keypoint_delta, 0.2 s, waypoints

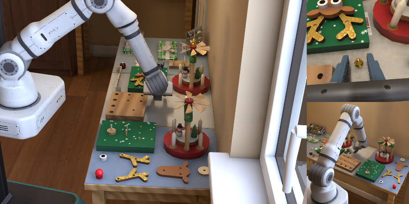R 45 1023 1801, 7 64 76, 100 -1 -8, 33. Camera 1052, 1 51 86, 100 -2 0

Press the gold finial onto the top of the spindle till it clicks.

R500500500533500497467501502
